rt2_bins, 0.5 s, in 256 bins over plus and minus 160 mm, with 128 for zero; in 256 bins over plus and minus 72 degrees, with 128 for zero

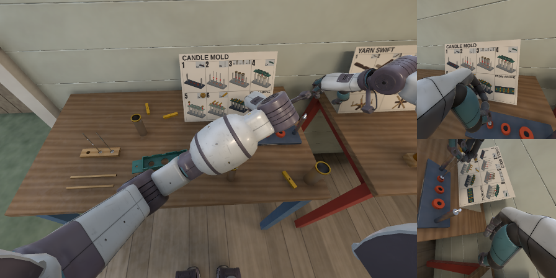R 648 -517 175, 33 -33 -88, 70 71 0, 45, tips 21 25 153, 30 90 155, 6 91 154. L 588 -235 152, 24 -34 -91, -86 -50 -4, 0, tips 25 -48 132, 27 -68 135, 9 -55 79. Base. Head -3 55. Camera 104 -4 694, 57 -3 -82, -5 -100 0

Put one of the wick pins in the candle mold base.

0 128 128 128 128 128 128 159 128 128 128 128 128 128 128 128 128 128 128 122 128 128 128 255 128 128 128 128 128 128 128 128 128 128 128 128 128 128
